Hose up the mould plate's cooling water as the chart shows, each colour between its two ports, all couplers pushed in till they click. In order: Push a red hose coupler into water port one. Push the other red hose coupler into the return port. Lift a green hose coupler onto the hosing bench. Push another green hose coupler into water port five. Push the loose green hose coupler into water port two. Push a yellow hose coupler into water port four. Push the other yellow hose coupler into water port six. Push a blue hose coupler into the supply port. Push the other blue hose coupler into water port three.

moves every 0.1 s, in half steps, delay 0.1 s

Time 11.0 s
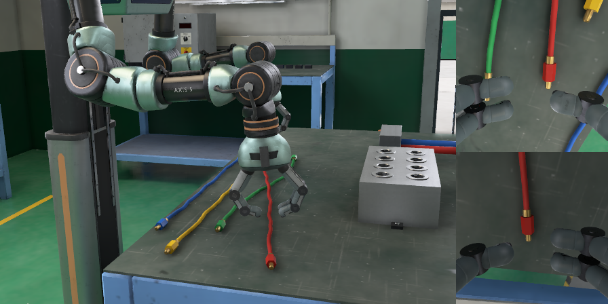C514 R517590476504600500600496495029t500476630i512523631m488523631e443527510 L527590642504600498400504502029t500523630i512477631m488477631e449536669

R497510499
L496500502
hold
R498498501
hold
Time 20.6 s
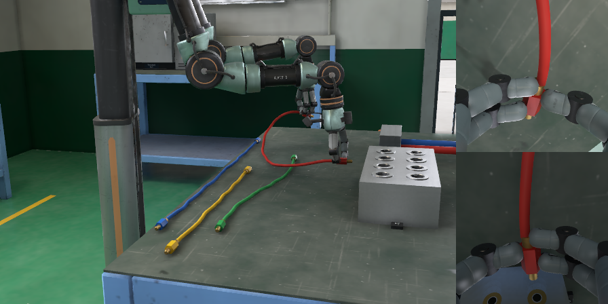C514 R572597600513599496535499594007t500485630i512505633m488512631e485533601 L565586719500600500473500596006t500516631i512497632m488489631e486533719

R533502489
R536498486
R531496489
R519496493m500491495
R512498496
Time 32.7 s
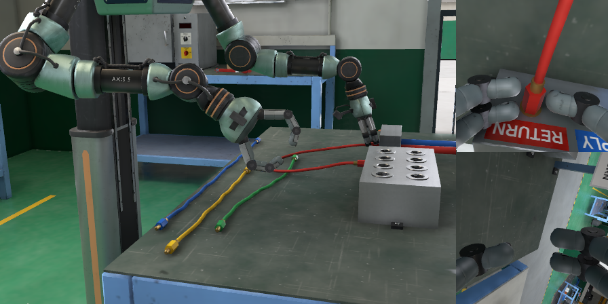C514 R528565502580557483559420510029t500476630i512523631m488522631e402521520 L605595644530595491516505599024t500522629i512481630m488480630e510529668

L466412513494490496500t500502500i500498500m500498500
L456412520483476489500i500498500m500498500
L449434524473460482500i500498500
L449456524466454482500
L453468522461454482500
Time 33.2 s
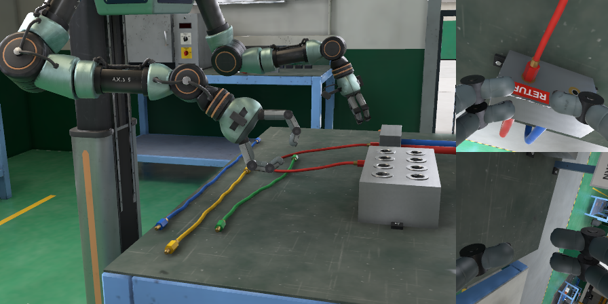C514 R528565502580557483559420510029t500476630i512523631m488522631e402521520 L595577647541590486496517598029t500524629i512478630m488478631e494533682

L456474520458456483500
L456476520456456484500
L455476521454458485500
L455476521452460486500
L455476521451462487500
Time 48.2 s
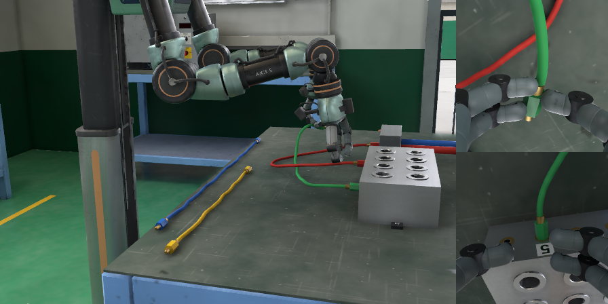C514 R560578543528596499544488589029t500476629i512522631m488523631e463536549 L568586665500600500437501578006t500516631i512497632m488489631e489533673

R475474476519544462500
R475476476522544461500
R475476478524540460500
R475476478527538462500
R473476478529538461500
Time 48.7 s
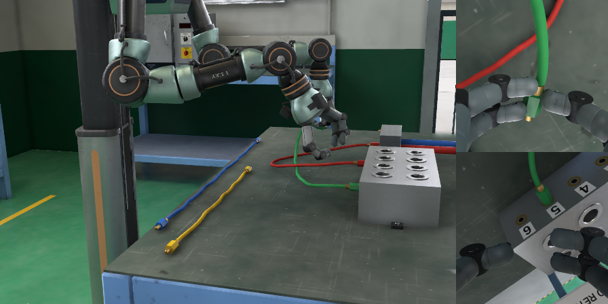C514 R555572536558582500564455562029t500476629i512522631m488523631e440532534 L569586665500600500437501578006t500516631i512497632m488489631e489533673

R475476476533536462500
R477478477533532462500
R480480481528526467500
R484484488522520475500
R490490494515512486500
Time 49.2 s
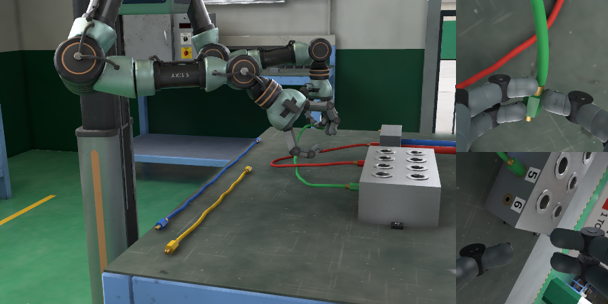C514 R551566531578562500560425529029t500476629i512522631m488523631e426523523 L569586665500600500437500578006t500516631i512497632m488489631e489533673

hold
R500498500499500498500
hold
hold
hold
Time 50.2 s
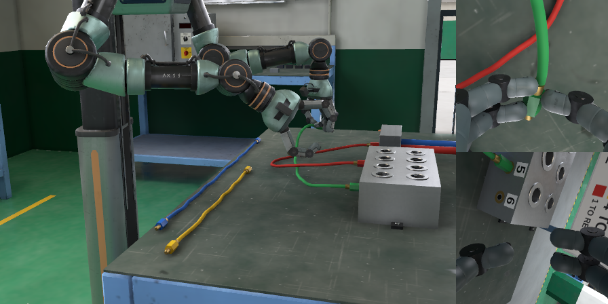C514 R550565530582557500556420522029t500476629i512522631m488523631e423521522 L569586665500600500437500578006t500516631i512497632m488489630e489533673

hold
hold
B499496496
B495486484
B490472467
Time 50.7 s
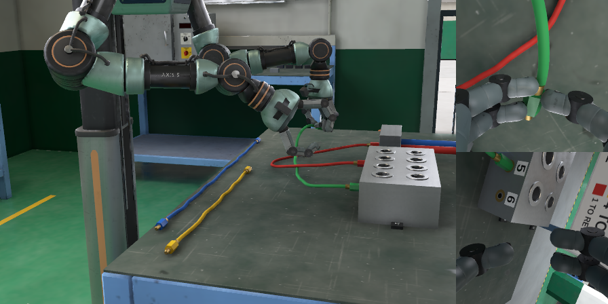C514 R548565527582557498556420521029t500476629i512522631m488523631e421521520 L569586662500600499438501579006t500516631i512497632m488489630e489533671

L494494493502500499500 B484458451
B481448441
B479443436
B479444435
B481451442
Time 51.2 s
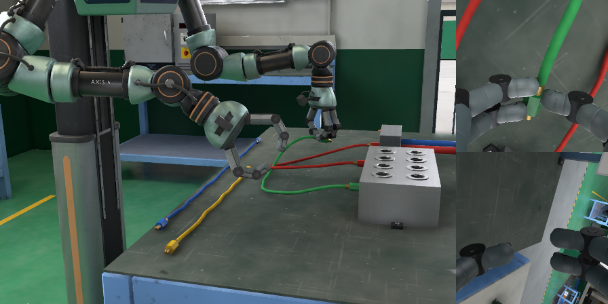C514 R512566482580557482559420508029t500476629i512522631m488523631e387520502 L560586609501600500456500590006t500516631i512497632m488489630e485533636

B485462454
B491476471
Lm500507497 B496490487
hold
Lt500487492
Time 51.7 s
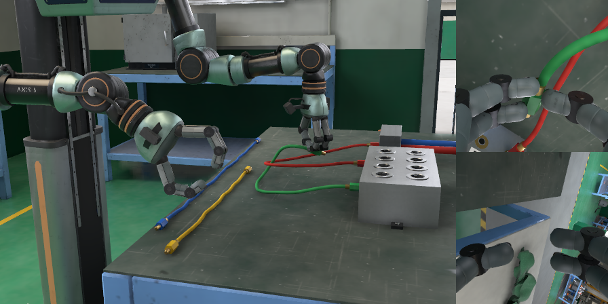C514 R493565466578557474560420503029t500476629i512522631m488523631e371521498 L553586588501600500464500593006t500516632i512498632m488489630e481533621

R501500502
hold
hold
hold
hold
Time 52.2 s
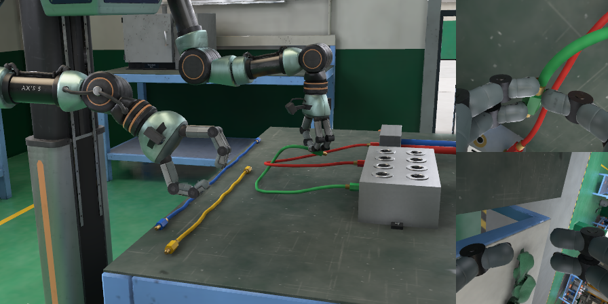C514 R493565466578557474560420503029t500476629i512522631m488523631e371521498 L553586588501600500464500593006t500516632i512498632m488489630e481533621

hold
hold
hold
L498516501
L496536501
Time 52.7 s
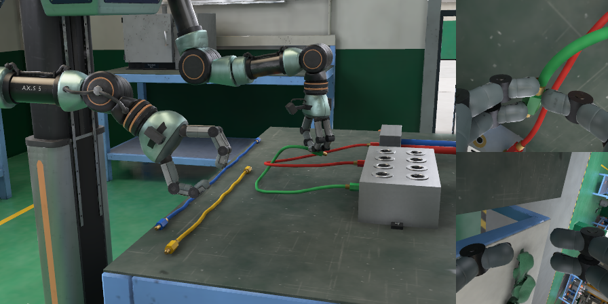C514 R494565466578557474560420503029t500476629i512522631m488523631e371521498 L554587588500600500464500593006t500516632i512498632m488489630e481533621

L497554502
L498564501
L501570502m500508497
L498568501t500485491i500511493m500509496
L498550501t500484489i500512492m500510495
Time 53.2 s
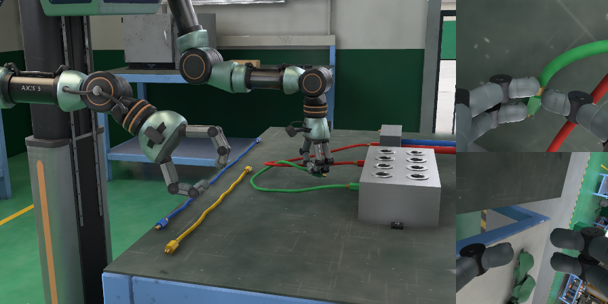C514 R494565466578557474560420503029t500476629i512522631m488523631e371521498 L554604588500600500464500593006t500516632i512498632m488489630e482533621

L498530501
L497516502t500489492i500504495m500504498
Lt500500496i500489498m500493501
L498510504499500503500t500508499i500484499m500486503
Lt500511501i500480499m500485504
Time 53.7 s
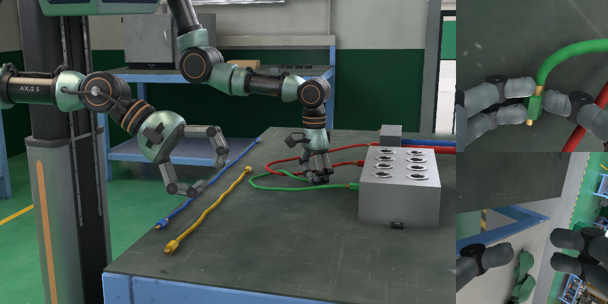C514 R493565466578557474560420503029t500476629i512522631m488523631e371521498 L553608588501600500464500593013t500517629i512490630m488485629e483533621

L499500503t500512502i500483500m500487502
Li500491500
Lt500504499m500498500
Lt500502498m500502500
Lt500500498
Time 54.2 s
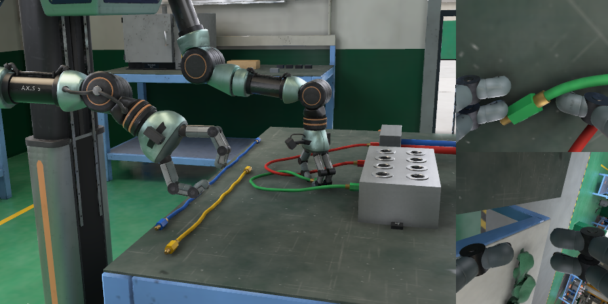C514 R493565466578557474560420503029t500476629i512522631m488523631e371521498 L553608588500600500464500593038t500529630i512475630m488473631e483533621

hold
Lt500499500m500502500
Lt500498500
Lt500497500
hold
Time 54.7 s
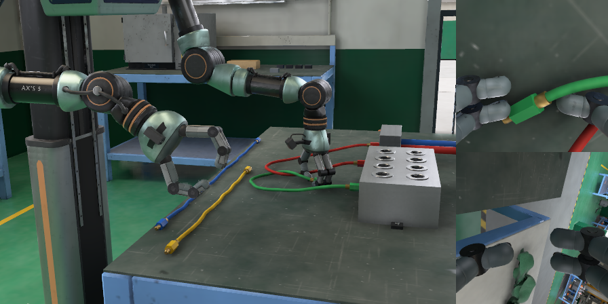C514 R494565466578557474560420503029t500476629i512522631m488523631e371521498 L553608588500600500464500593036t500528629i512475630m488475631e483533621

Lt500497500
Lt500498501m500502500
Lt500498501
hold
L499488503m500501499
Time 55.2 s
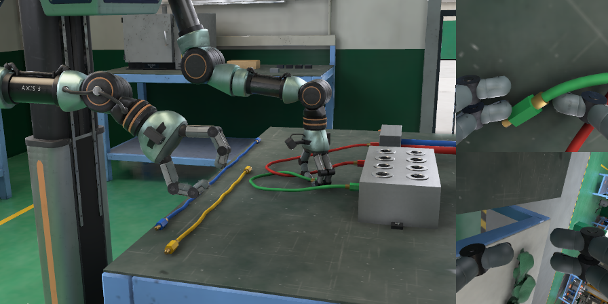C514 R494565466578557474560420503029t500476629i512522631m488523631e371521498 L553608588500600500464500593033t500525630i512475630m488476631e483533621

L499476503t500499500
L498456501
L498444501
L498446501
L498458501
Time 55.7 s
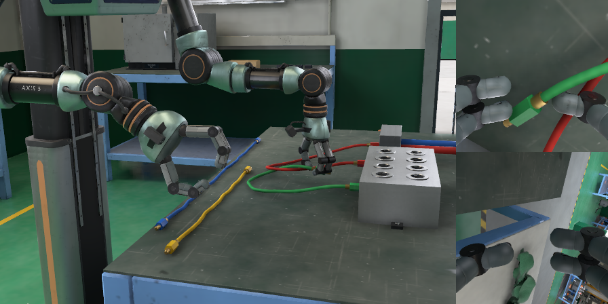C514 R494565466578557474560420503029t500476629i512522631m488523631e371521498 L553598588500600500464500593032t500525630i512475630m488476630e481533621

L498476501m500499500
Lt500500499
hold
hold
hold
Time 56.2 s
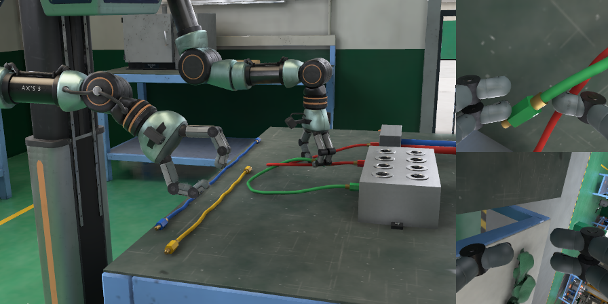C514 R494565466578557474560420503029t500476629i512522631m488523631e371521498 L553595588500600500464500593033t500525629i512475630m488475630e481533621

hold
L507498503500516500500t500499500i500501500
L517498503500534500500t500495498i500504499m500503499
L525498505500552500500t500491497i500507498m500507498
L529498507500562500500t500489495i500508497m500509497
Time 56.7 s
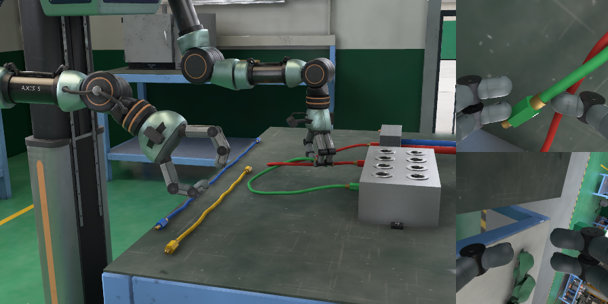C514 R494565466578557474560420503029t500476629i512522631m488523631e371521498 L556595589500600500479500598029t500523629i512477630m488476630e483533621

L532498508500568500500t500492497m500507498
L530498506500566500500t500506503i500497502m500497502
L525498505500556500500
L519498504499544498500
L509498503500524500500i500497501
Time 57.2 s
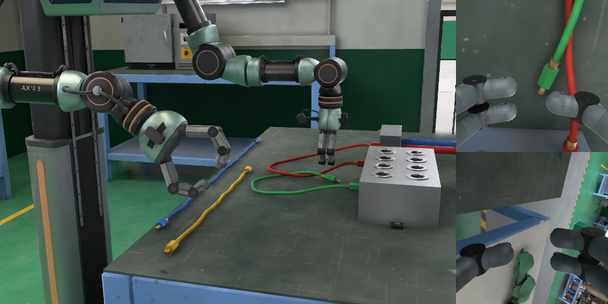C514 R494565466578557474560420503029t500476629i512522631m488523631e371521498 L564595590500600500537500593027t500523629i512479630m488479630e491530622

hold
Li500499500
hold
L498500504500500500500
L497504509503506505500
L496510515508510512500
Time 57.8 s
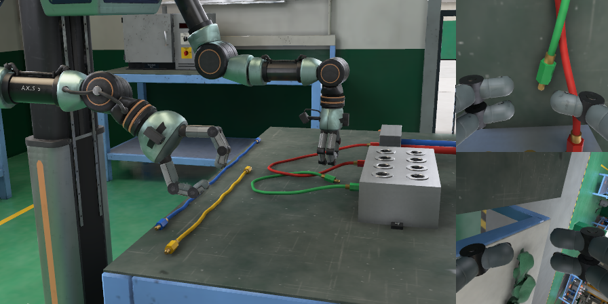C514 R494565466578557474560420503029t500476629i512522631m488523631e371521498 L564595591498600501542500591029t500524630i512477631m488478630e492529622

L497514517511514517500
L497514517509514518500
L497514517509514518500
L495516518508512516500
L496526512505508511500
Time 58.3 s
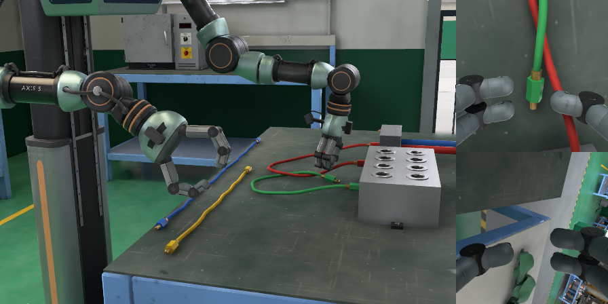C514 R494565466578557474560420503029t500476629i512522631m488523631e371521498 L563599594485598510551499586029t500524630i512477631m488478630e499526619

L497536507
L498534501
L498526501t500495500i500504500m500504500
L497516499i500505500m500505500
L496512501i500505500m500505500
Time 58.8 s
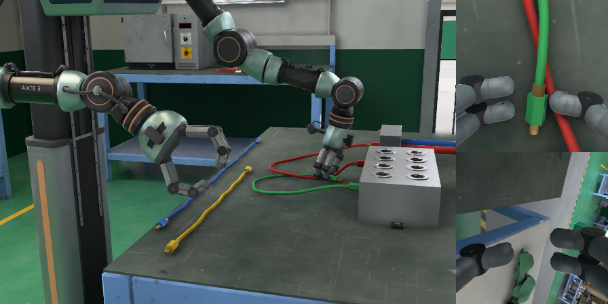C514 R494565466578557474560420503029t500476629i512522631m488523631e371521498 L563606595482598511553500585026t500522629i512479631m488479631e504522617

L494510502t500497501i500505500m500505500
Lt500503501i500505500m500505500
Li500505500m500505500
Li500505500m500505500
Li500505500m500505500
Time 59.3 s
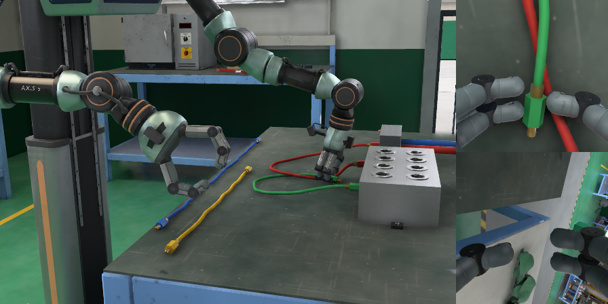C514 R494565466578557474560420503029t500476629i512522631m488523631e371521498 L563607595483598511553500585017t500521628i512487631m488487631e505521617

Li500505500m500505500
Li500505500m500505500
Li500505500m500505500
Li500505500m500499500
Li500505500m500499500
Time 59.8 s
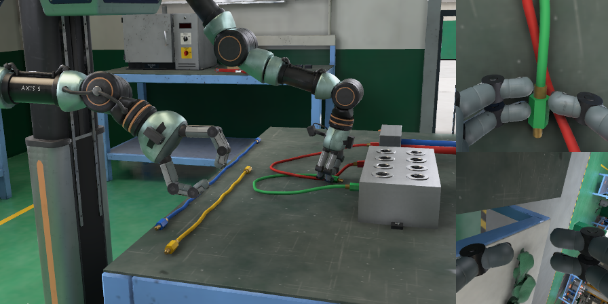C514 R494565466578557474560420503029t500476629i512522631m488523631e371521498 L563607595483598511553500585012t500522628i512494631m488492631e505521617

L493496504i500505500
L493488504t500495500i500501499m500503499
L495478503t500493499i500502498m500505498
L497468502t500492499i500502498m500506498
L498448501498500497500
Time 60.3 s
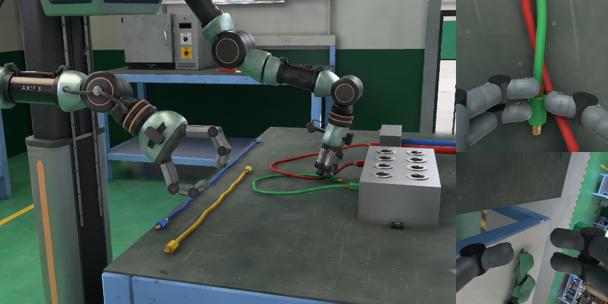C514 R494565466578557474560420503029t500476629i512522631m488523631e371521498 L563603595482598511553500585003t500516628i512498629m488495630e503523618

L496434501496500493500t500496499i500503499m500504499
L494432499491500487500t500496499i500503499m500503499
L493442497487500480500t500496499i500504499m500503499
L493454497486500478500t500496499i500500499m500503499
L494466499488500482500t500496499i500500499
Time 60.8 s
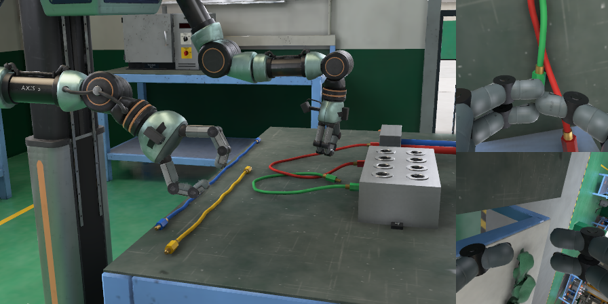C514 R494565466578557474560420503029t500476629i512522631m488523631e371521498 L562588594496600503553500585000t500511627i512501628m488499628e491530624

L497480499t500498500i500499500m500501500
L498492501498500497500t500502502i500497502m500498502
hold
Lt500501501i500498501m500498501
L499502503t500499499i500500499m500500499
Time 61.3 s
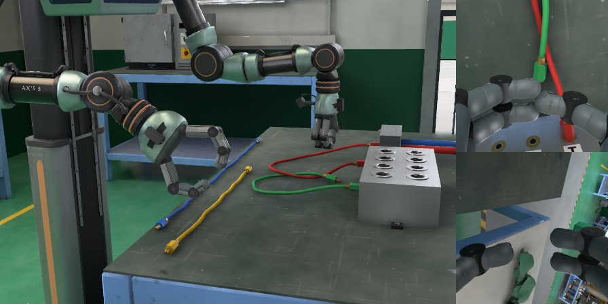C514 R494565466578557474560420503029t500476629i512522631m488523631e371521498 L562586594500600500553500585000t500511629i512498630m488498630e489531625

L503516508t500501500i500496500m500495500
L507532510500502500500t500508501i500487501m500486501
L509542513t500512501i500481501m500480501
L509536511500504500500t500511501i500483501
L504522507
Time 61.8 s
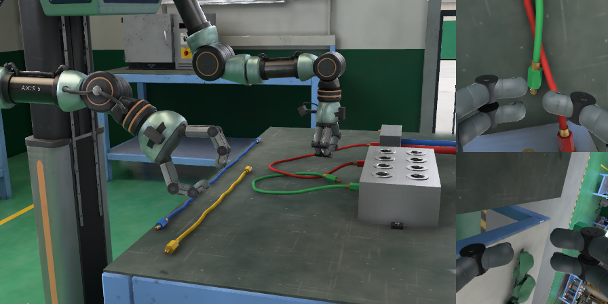C514 R494565466578557474560420503029t500476629i512522631m488523631e371521498 L563593596500600501554500584018t500519629i512485630m488484630e490531626

L501506502
hold
hold
L498508501504500507500
L498518501509500513500
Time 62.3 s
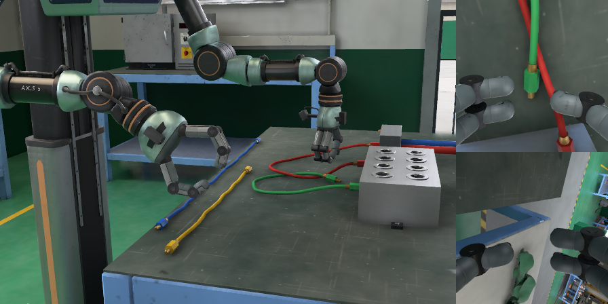C514 R493565466578557474560420503029t500476629i512522631m488523631e371521498 L564596596498600502555500583029t500524629i512478631m488478630e492530626

L500522500511500517500
L500524500511498517500
L498532501508498512500
L498538501
L497534502
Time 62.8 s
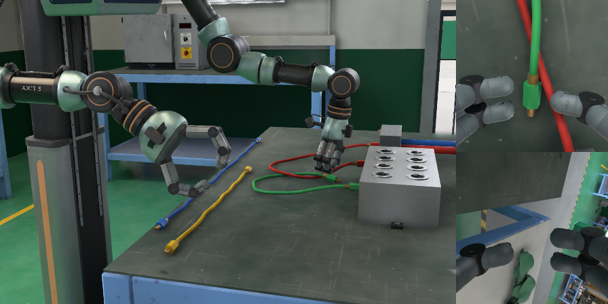C514 R494565466578557474560420503029t500476629i512522631m488523631e371521498 L564604596486599509555500584029t500524629i512478631m488478630e500525620

L498524501t500495500i500504500m500504500
L497518502t500494500i500505500m500505500
L498512501i500505500
L498506501i500505500m500500501
L497504502t500503501i500505500m500499500
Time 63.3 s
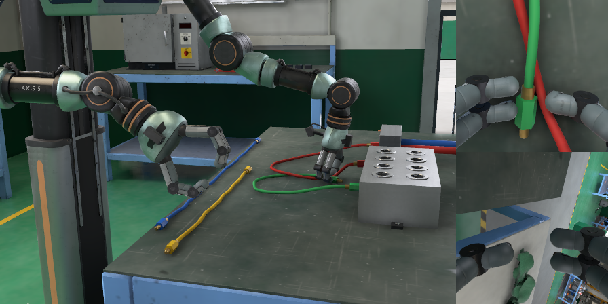C514 R494565466578557474560420503029t500476629i512522631m488523631e371521498 L564608596487599509555500584020t500519629i512483631m488481631e502524619

Li500505500
Lt500503501i500505500
Li500505500
Li500505500
Li500505500
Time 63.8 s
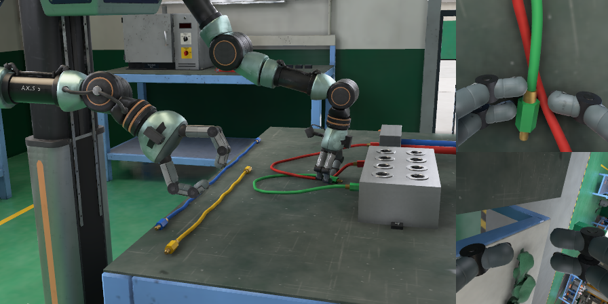C514 R494565466578557474560420503029t500476629i512522631m488523631e371521498 L564608596487599509555500584020t500522629i512489631m488480630e502524619

Li500506499
Li500506499
Li500506499
L499492503i500506499
L499482503i500506499
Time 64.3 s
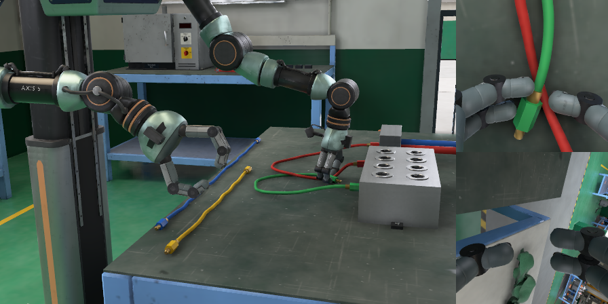C514 R494565466578557474560420503029t500476629i512522631m488523631e371521498 L564608596487599509555500584018t500522630i512494631m488480630e502524619

L499470503t500497500i500501499m500501500
L500458500499502498500t500493498i500503498m500504499
L497436499497502495500t500489495i500505496m500508497
L496416498493500490500t500486493i500510494m500511496
L493420497489500483500t500488494i500510494m500510496
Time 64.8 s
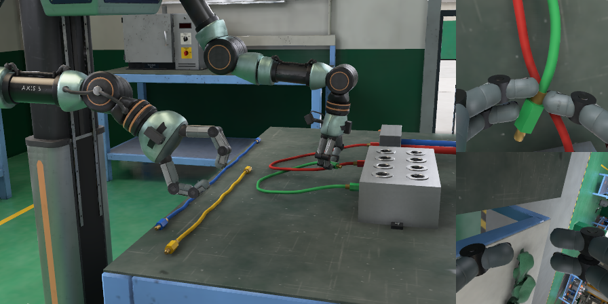C514 R494565466578557474560420503029t500476629i512522631m488523631e371521498 L564595596491599506555500583008t500516628i512497630m488484629e496528622

L492436496486500483500t500489494i500510494
L493466497491500489500t500489494i500510494
Lt500488494i500511494m500509496
hold
L500500500500500500500
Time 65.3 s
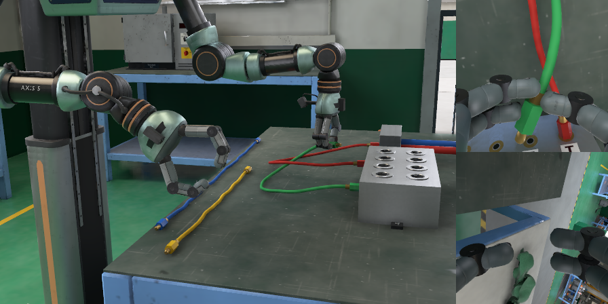C514 R494565466578557474560420503029t500476629i512522631m488523631e371521498 L563586595500600500555500583006t500515628i512498630m488485629e490531626

L498498501t500488493m500510496
Li500511493 B505502499
Lt500487493 B511505499
B512505499
hold
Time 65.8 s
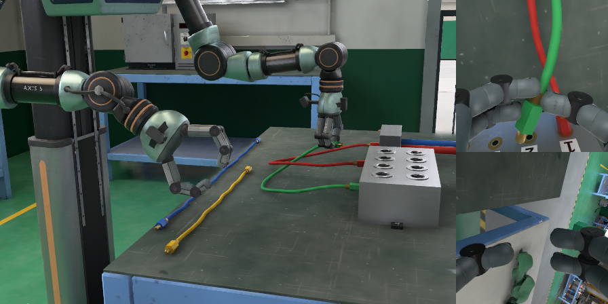C514 R496565466578557474560420503029t500476629i512522631m488523631e374521498 L566586595500600500555500583006t500515629i512499630m488485630e494531626

hold
hold
hold
hold
hold
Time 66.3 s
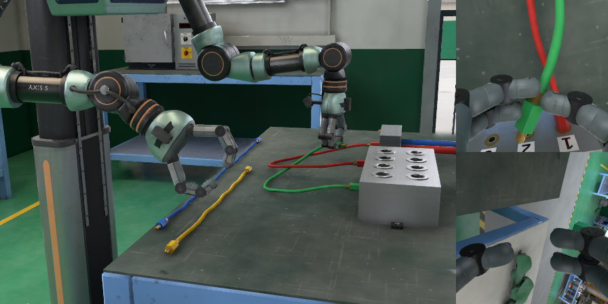C514 R496565466578557474560420503029t500476629i512522631m488523631e374521498 L566586595500600500555500583006t500515629i512499630m488485630e494531626

hold
hold
hold
hold
L496498493498490494500
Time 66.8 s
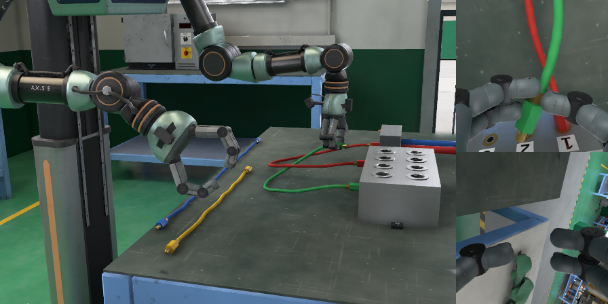C514 R497565466578557474560420503029t500476629i512522631m488523631e374521498 L567586594500600500555500583006t500515629i512499630m488485630e494531626

L496500483495480489500
L496506472493470486500
L498512468491466482500
L511532469493472486500
R498498501 L522550476493482490500
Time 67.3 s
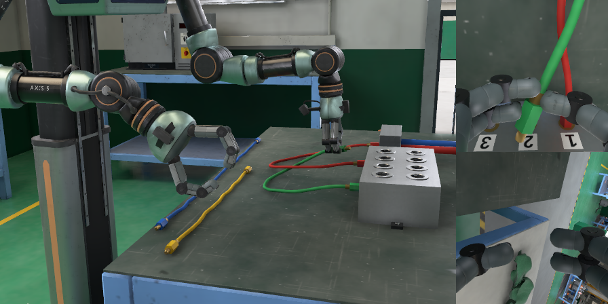C514 R497565466578557474560420503029t500476629i512522631m488523631e374521498 L568590588512599496534499594006t500515629i512499630m488485630e488533622

L526548485497490495500
L517534493
L509514499
hold
hold
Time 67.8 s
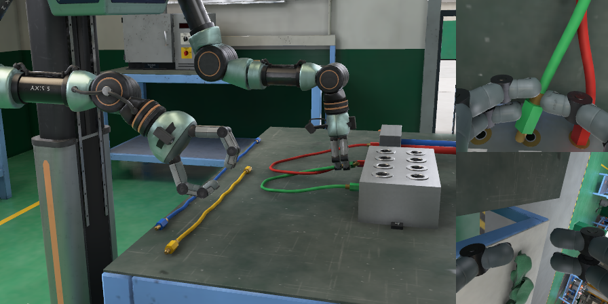C514 R497565466578557474560420503029t500476629i512522631m488523631e374521498 L572598585514599496530500595006t500515629i512499630m488485630e491531620

hold
L492486517499492503500
L486474536498484504500
L481466554499474506500
L477468563498468508500
